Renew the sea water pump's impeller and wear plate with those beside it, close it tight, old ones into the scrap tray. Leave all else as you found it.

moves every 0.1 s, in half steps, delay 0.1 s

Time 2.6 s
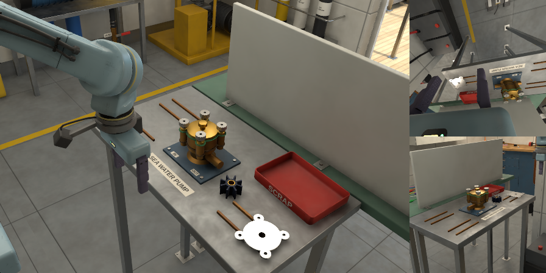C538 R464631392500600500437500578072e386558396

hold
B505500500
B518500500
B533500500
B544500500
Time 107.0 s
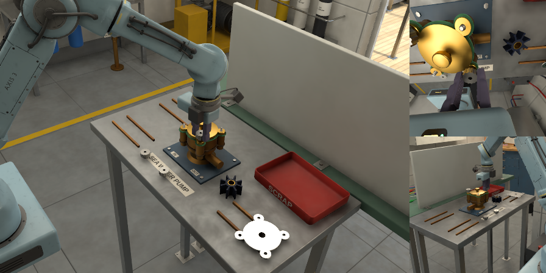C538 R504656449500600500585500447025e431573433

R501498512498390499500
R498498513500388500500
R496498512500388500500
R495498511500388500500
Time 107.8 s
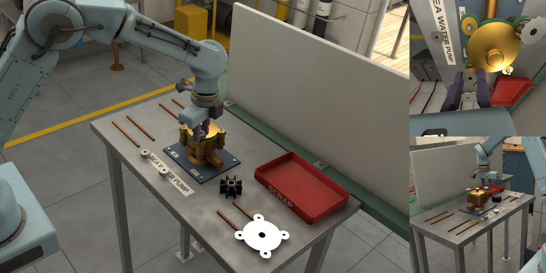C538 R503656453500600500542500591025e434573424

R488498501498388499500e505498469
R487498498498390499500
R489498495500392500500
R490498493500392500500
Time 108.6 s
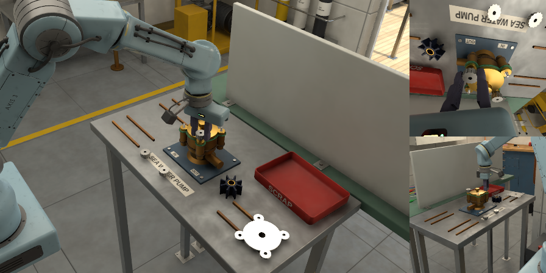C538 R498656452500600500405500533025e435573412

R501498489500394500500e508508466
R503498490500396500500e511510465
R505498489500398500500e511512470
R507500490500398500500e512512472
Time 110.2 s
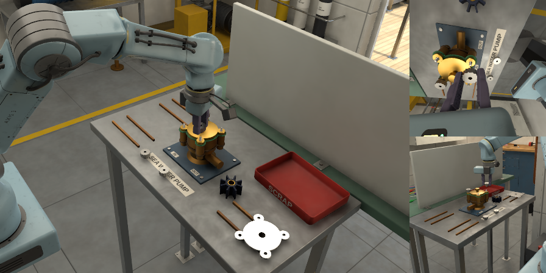C538 R499650447500600500436500424025e435573403

R487500486500602500500
R486500488500602500500
R486498488500604500500e477484511
R486500488500602500500
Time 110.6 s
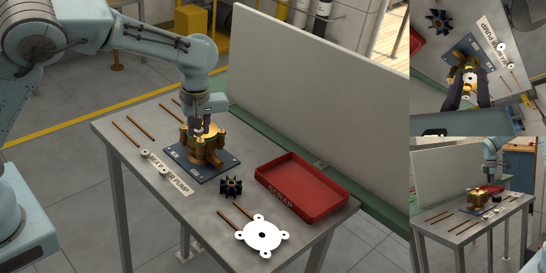C538 R495649444500600500400500502025e429569406

R488500485500602500500
R486500488500602500500
R486500488500604500500
R487500486500602500500
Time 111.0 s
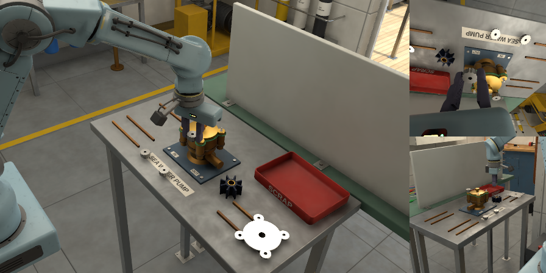C538 R493650441500600500424500565025e424566410

R487498486500604500500
R486500488500602500500
R488506489500602500500e487494509
R489522490499602502500
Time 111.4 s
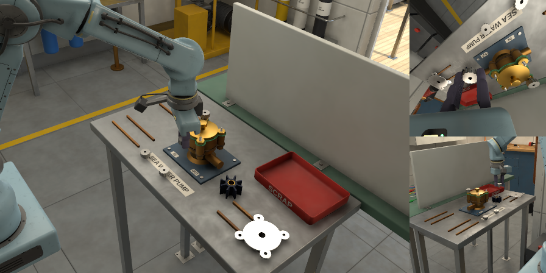C538 R490650438501600500493500600025e420564413

R493540492499598502500
R497560496500594500500
R498578499500592500500
R500590500500566500500
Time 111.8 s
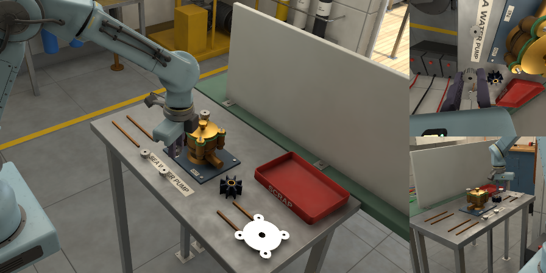C538 R488660437500600500562500578025e424566417

R500596500500528500500
R501582498500508500500
R500554500
R497526501
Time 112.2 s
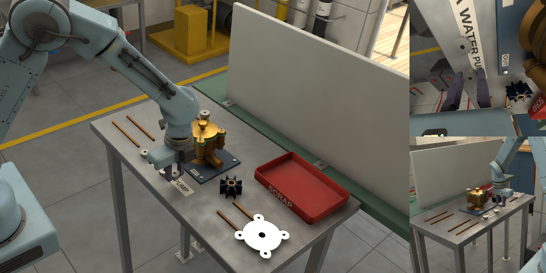C538 R489679437500600499578501563025e433572420

R500508500
hold
hold
R500500500501500498510
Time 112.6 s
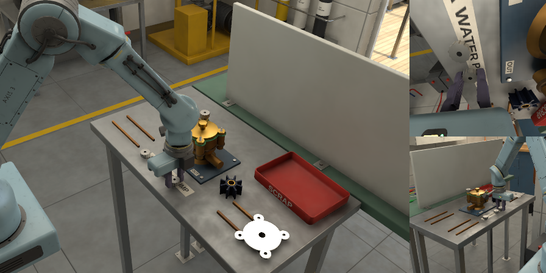C538 R488681437500600499578500563025e434572420

R500500500501500498509
hold
hold
hold
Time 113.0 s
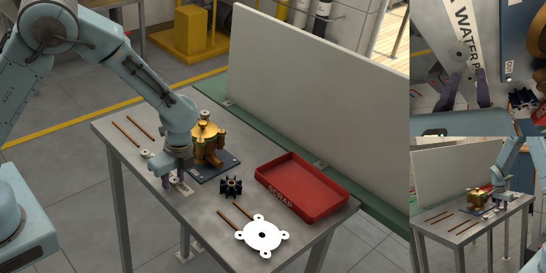C538 R488681437501600500578500563034e434572420

hold
R504476502
R504448505500502500500
R503418504500514500500e460474491
R501402503499530502500
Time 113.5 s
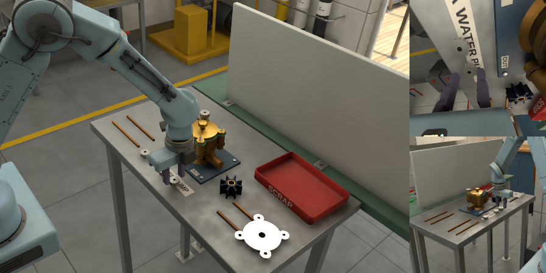C538 R489673437501600500579500561034e428568419

R503394504500560500500
R506398514500590500500
R521428542502598501500
R537460573502594501500
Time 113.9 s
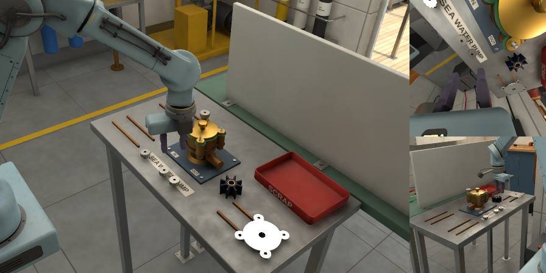C538 R490651440501600500599500513034e420564423

R548486592500586500500
R549496597500578500500
R549502594500570500500e545542557
R543506587500564500500e543542553
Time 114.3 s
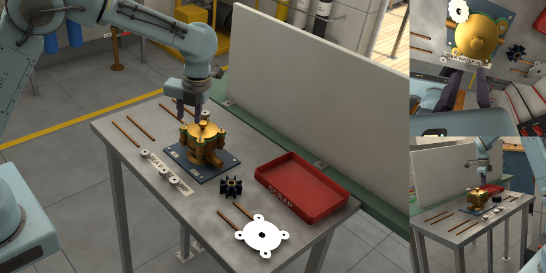C538 R500647460500600500588500452034e429572435

R533516564501546498500
R519524537501528498500
R510520516
R504508505500502500500
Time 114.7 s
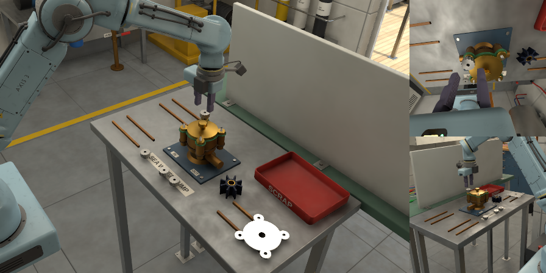C538 R507651472500600500568500427034e434578442

hold
hold
hold
hold
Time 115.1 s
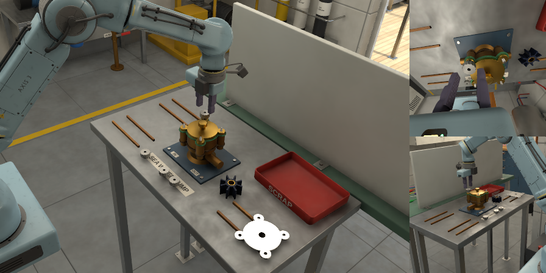C538 R507651472500600500568500427034e434578442

hold
R500514500
R500526500500500500496
R496528503
R495522504
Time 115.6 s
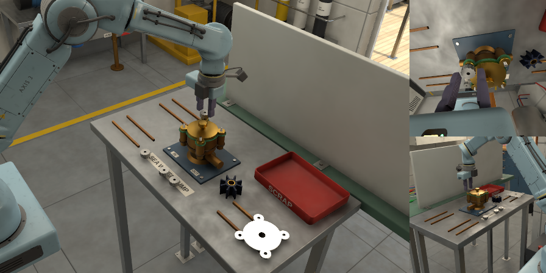C538 R507655472500600500568500427030e435579443

R495512504
R499504502
hold
R500500500500500500488
hold
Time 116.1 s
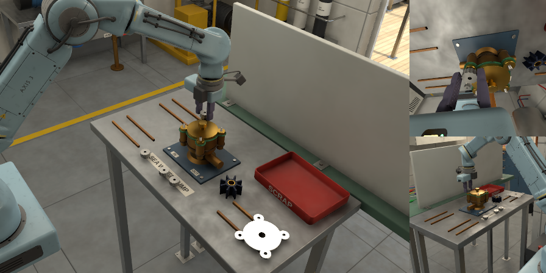C538 R506657472500600500568500427030e435579444

hold
hold
hold
hold
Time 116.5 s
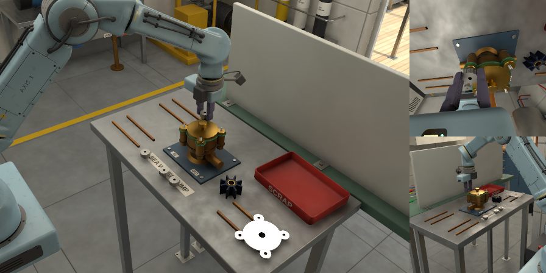C538 R506657473500600500568500427025e435579444

R500500500500500500490
hold
hold
hold
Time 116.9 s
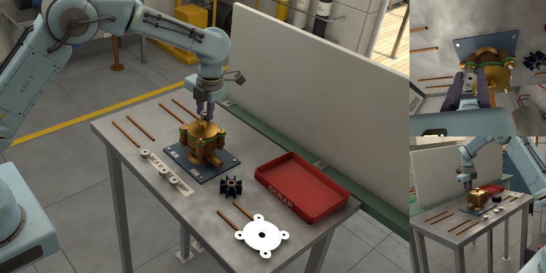C538 R506657473500600500568500427025e435579444

hold
R503498504500454500500
R504498509500406500500
R504498511500390500500
R501498512500390500500
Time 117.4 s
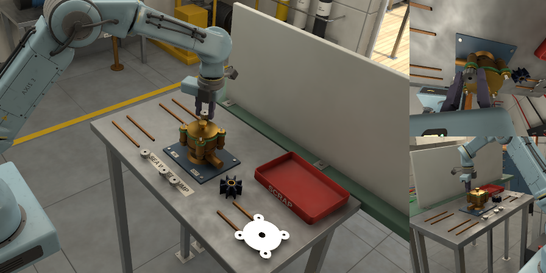C538 R507657474500600500597500475025e437580441

R499498511500388500500e516504477
R496498512500386500500e515504474
R495498511500390500500e511504479
R493498510500388500500e510502480
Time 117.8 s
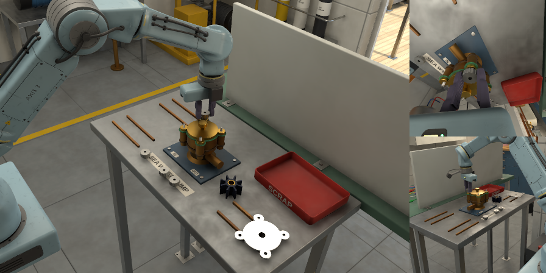C538 R506657477500600500583500556025e440581436

R490498506500390500500e508500479
R488498505500388500500e507500477
R487498503500390500500
R488498501500390500500
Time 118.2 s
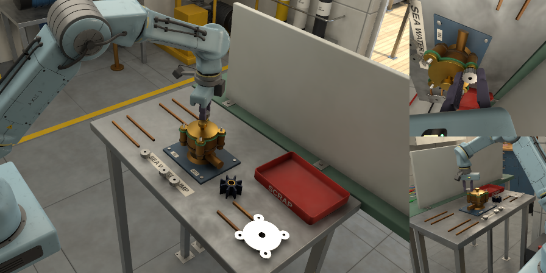C538 R504657478500600500512500599025e442581432

R488498496500390500500
R489498495500392500500
R490498493500394500500
R493498492500394500500e511502470
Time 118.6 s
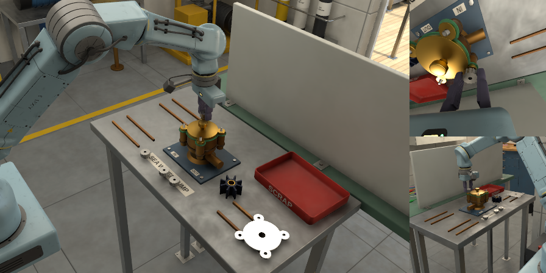C538 R502657477500600500435500576025e443581427

R494498490500394500500e512504468
R496498489500398500500e509506473
R499498488500396500500e509506473
R501498489500398500500e510506476
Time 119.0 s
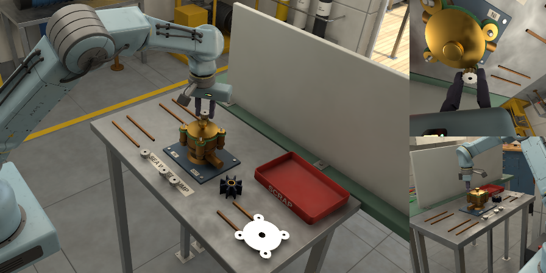C538 R501657475500600500400500507025e446582420

R503498490500398500500e513508475
R505498489500398500500e512512477
R507498490500398500500e513512480
R508498493500398500500e517516475
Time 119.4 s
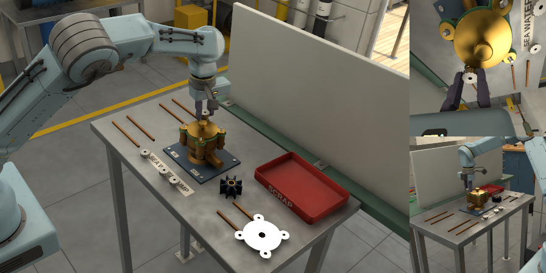C538 R501657473500600499424500434025e448584415

R510498494500402500500e522520475
R509498496500404500500e526530471
R508498497500432500500e521526477
R503498499500472500510
